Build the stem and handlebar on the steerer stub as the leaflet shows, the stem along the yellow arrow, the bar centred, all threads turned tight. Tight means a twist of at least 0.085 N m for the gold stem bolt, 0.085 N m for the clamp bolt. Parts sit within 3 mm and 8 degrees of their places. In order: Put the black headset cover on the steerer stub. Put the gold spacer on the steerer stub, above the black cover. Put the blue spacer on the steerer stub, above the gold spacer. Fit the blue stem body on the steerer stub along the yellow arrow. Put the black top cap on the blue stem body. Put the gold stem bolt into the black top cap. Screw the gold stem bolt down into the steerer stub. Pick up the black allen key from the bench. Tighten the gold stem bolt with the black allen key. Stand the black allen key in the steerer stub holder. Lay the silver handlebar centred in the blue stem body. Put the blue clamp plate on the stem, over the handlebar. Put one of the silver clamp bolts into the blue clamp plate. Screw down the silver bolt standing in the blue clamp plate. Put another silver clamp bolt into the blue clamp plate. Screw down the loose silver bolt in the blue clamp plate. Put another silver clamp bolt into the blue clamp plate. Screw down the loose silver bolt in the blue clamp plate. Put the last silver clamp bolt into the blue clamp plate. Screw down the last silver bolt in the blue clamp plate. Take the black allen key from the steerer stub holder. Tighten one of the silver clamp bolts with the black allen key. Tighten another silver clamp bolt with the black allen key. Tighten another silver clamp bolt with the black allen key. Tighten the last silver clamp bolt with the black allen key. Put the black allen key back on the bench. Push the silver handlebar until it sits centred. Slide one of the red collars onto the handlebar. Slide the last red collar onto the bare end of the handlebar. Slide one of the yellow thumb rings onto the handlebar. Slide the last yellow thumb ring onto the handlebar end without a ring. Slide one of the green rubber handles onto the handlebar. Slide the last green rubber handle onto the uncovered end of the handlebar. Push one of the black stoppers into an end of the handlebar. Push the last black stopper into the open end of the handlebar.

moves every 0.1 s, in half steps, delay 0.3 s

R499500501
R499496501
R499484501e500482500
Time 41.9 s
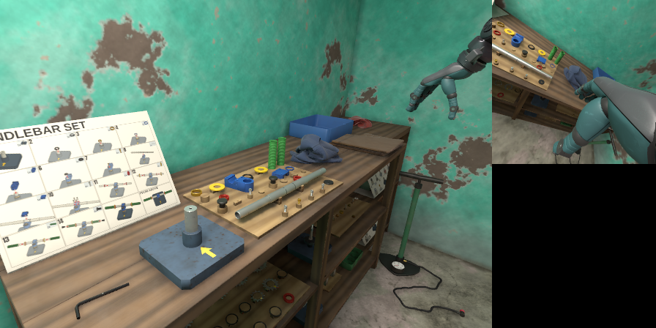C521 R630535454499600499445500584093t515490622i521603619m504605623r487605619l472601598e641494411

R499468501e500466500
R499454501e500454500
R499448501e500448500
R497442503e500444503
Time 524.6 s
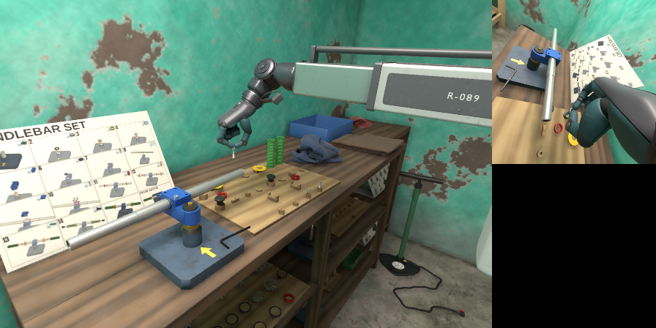C521 R489560440500600499407500462000t518538604i520555603m507532570r492528565l483531556e530509437

R435502419500486500500
R435506419499488501500
R436516420499490501500
R443526427499490501500
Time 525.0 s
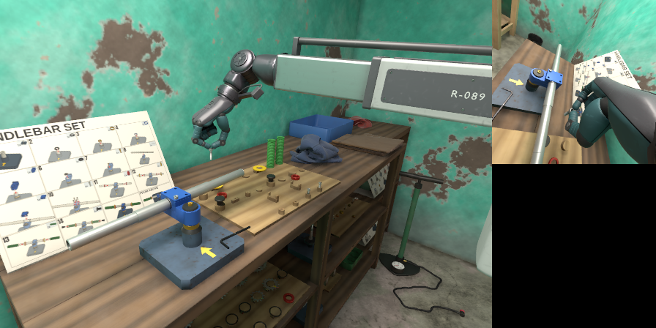C521 R474558422502600499412501452000t518538604i520555603m507532570r492528565l483531556e516508424

R459534451
R480538475
R493524493
hold
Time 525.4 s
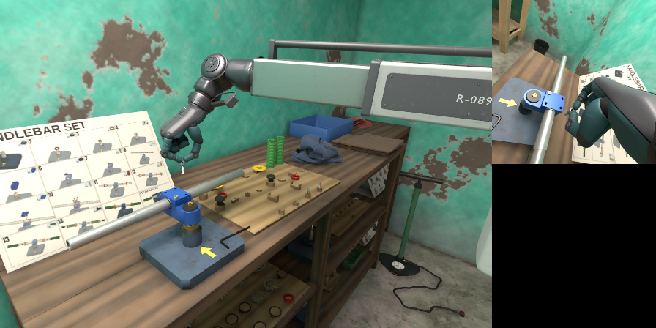C521 R461563405502600499416501446000t518538604i520555603m507532570r492528565l483531556e503513413

R501500501
hold
R501500501500498500500
R501500504499498496500
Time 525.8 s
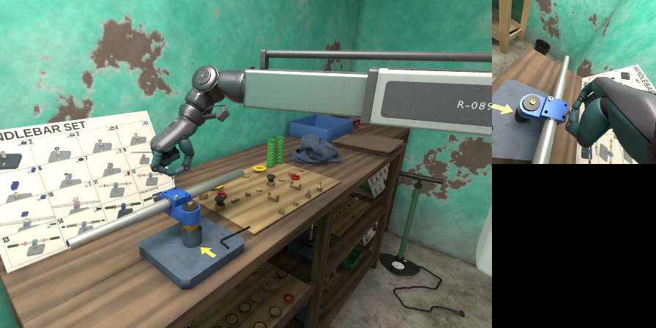C521 R459567403501600499416500446000t518538604i520555603m507532570r492528565l483531556e503516411

R503500506499500490500
R503500509499500487500
R501500507498500489500
R501500504499500493500
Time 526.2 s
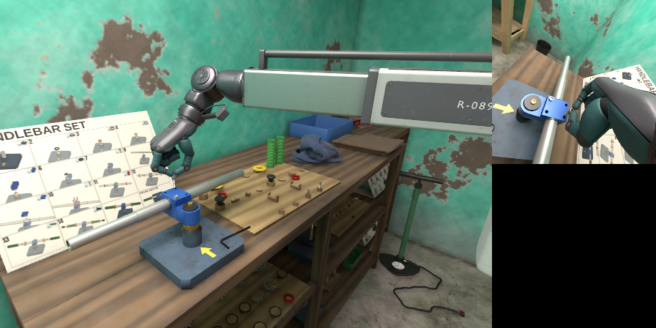C521 R459567403505600498416503445000t518538604i520555603m507532570r492528565l483531556e501515412

hold
R501498501
hold
hold
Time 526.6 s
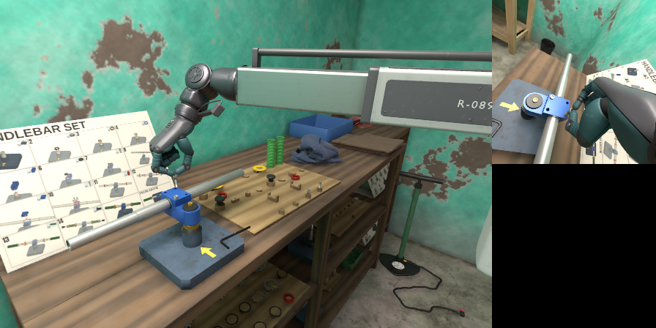C521 R460567404511599498417508445000t518538604i520555603m507532570r492528565l483531556e498515413

R498502504
R497506503
R497506503499500499500
R499504501
R500504503
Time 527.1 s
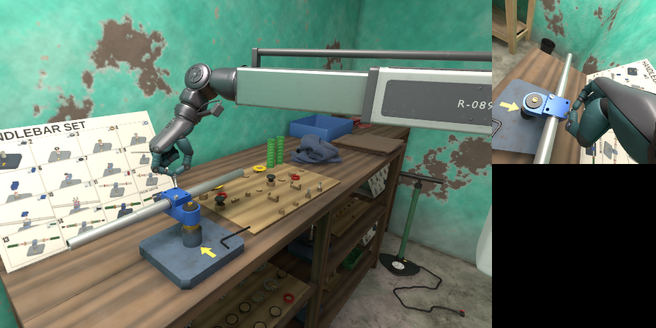C521 R459568404511599498417508445000t518538604i520555603m507532570r492528565l483531556e498515413

R501504501
hold
R501500501
hold
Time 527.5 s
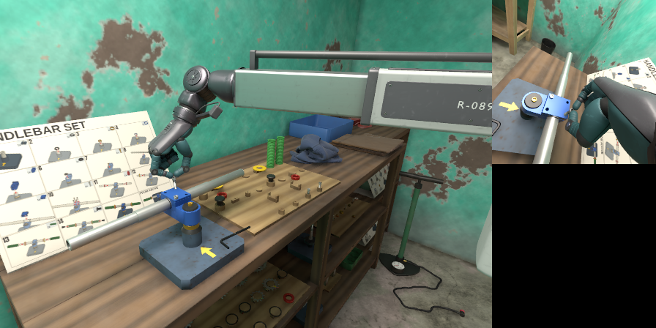C521 R459569404511599497417508445000t518538604i520555603m507532570r492528565l483531556e497516413

hold
R501506501
R501512501
R500512503
R500510503
R501512501
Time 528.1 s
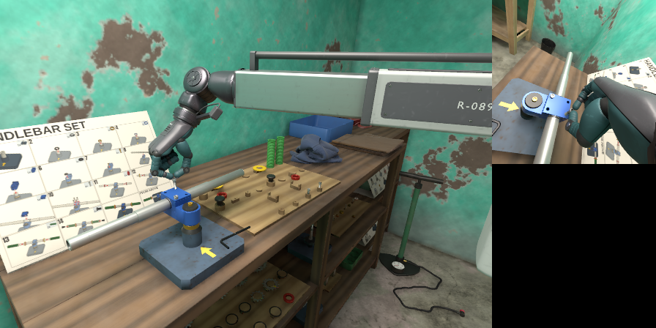C521 R459570404511599497417508445000t518538604i520555603m507532570r492528565l483531556e497518413

R501512501
hold
hold
R501500501
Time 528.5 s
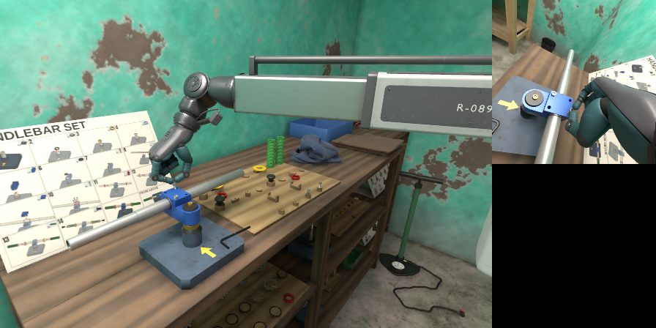C521 R459573404511599497417508445000t518538604i520555603m507532570r492528565l483531556e497520413

hold
Rt501504497i501497498
Rt500501499i500499499r500500499
Rt500499500i500501500r500500499
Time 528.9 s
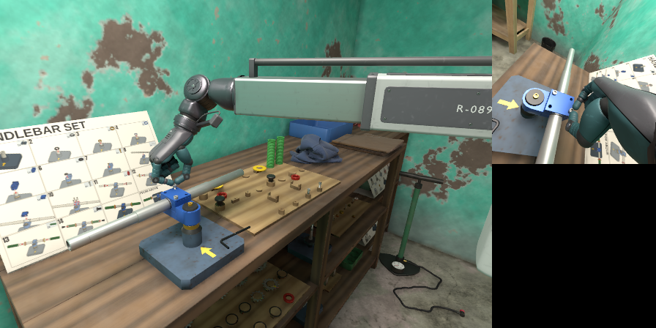C521 R459574404511599497417508445000t517538604i520554603m507532570r492528565l483531556e497520413

Rr499500500
Rt500498500r499500500
Rt500497500i499505501m500501505r500500503l500499503
Rt500496500i498506502m500502509r500500505l499500505
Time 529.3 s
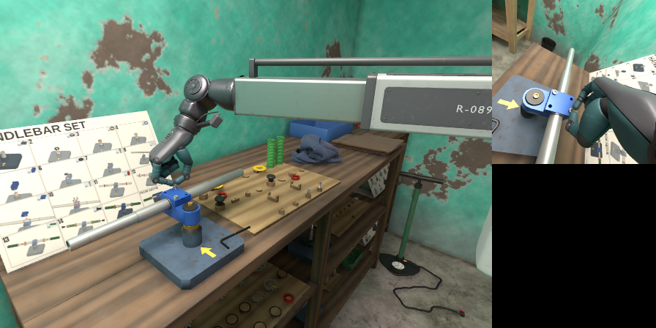C521 R459574404511599497417508445000t517537604i520555603m507532570r492528565l483531556e497520413

Rt501498500r500502508l499501510
Rm499501506r499502507l499501507
Rt500501500i500501500m499501503r500501504
R500500503500498500500m500501503r500501503l500501502
R500500503500488506500m500501503r500501503l500501502
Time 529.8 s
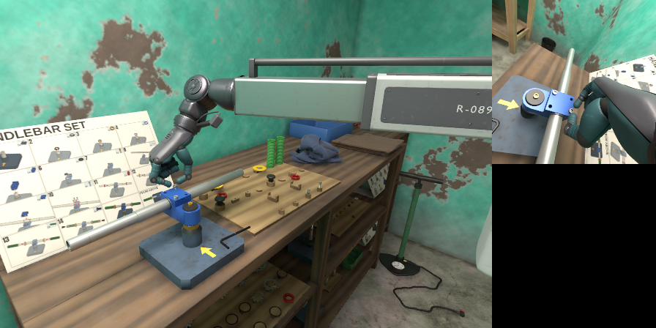C521 R459574404511599497417508445000t518533604i518561605m507534578r492529572l482531564e497520413

R501500501500478508500m500501503l500501505
R501498501500470508500m500501503r500501502
R499498501500466511500m500501503
R499500501498466510500m500501503
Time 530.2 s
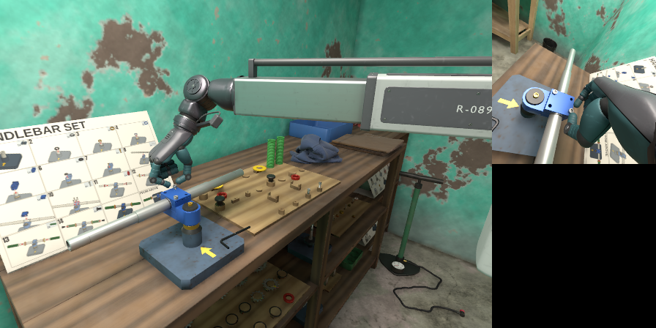C521 R459574404509600498420506440000t517534604i518562604m507535582r492530576l482532567e497521414

R500500503500472508500
R500500503500484506500m500501502
hold
hold
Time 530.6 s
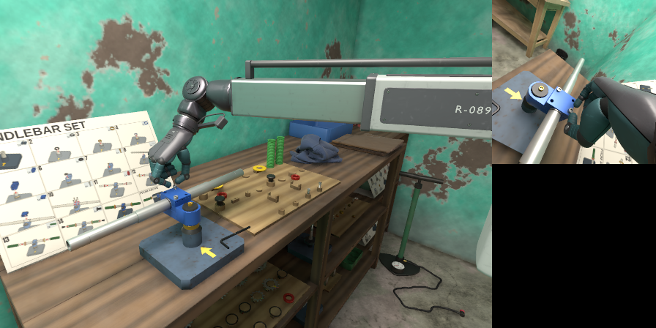C521 R458574404502600499437500422000t517534604i518562604m507536585r492531578l482532570e495522418

hold
R503498500
R506498497t500502500i500498500
Rt500505500i500495499
hold
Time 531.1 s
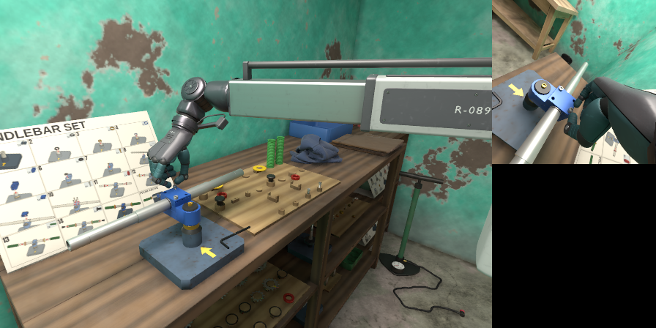C521 R458574404500600499441499419000t517534604i518562604m507537586r492531578l482532570e495522418

Ri501495499
R500500500t500498499i501495499
Ri500499500
Rt501501498i500499499m500499499r500500498l501500499
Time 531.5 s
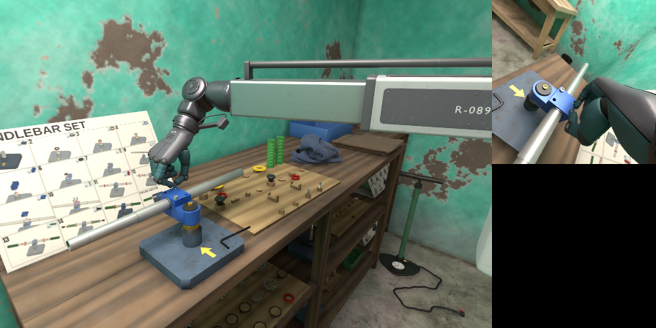C521 R459574403500600499441499420000t517537605i519558604m507537586r492531578l482532570e495522418

Rt501505498i501497498m500498496r500499496l501499496
R501500504499508499500t501506498l502499496
R503500503499546499500i501496498m500498496r500499496l502499496
R503500503501588499500i500496497m500498496r500499496l502500496
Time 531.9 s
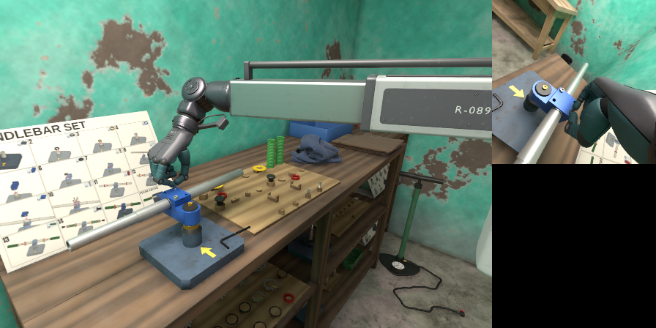C521 R459574403500600499441499420000t517536604i519555603m507536586r492531577l482532570e495522417

R504500502500606500500m500498496r500499496l501499496
R504500502501610501500m500499496r500499496l501499496
R503500500501610501500m500499496r500499496l500499496
R503500500501610501500m500499496r500499496
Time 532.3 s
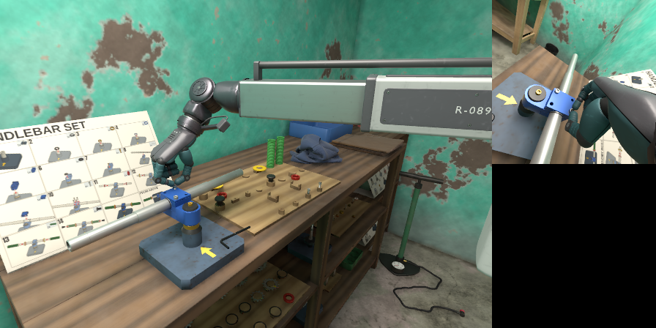C521 R459574403501600499417501444000t518537604i520555603m507534581r492530574l483531565e502521412

R501500499501610501500m500499496r500499496l500500498
R500500497503610500500m500499496r500499496l500501498
R500500497503610500500
R499500499503610500500m500500497r500500497l500501499
